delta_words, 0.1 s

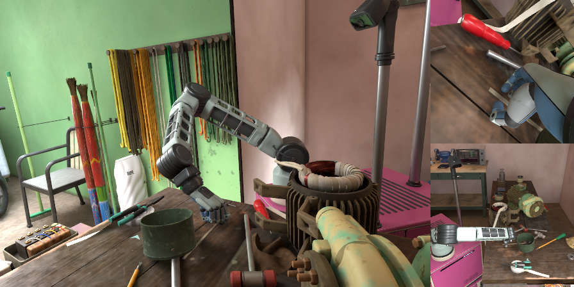R -30 417 722, 3 100 -2, 88 -3 -47, 11, tips 14 22 91, 14 56 92, 5 37 63, -8 34 56, -18 33 50. Camera 419, -2 24 97, 100 7 0

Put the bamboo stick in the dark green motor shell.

R down 5 away 1 tipaway 0 open 1t500500500i500500500m500500500r500500500l500500500
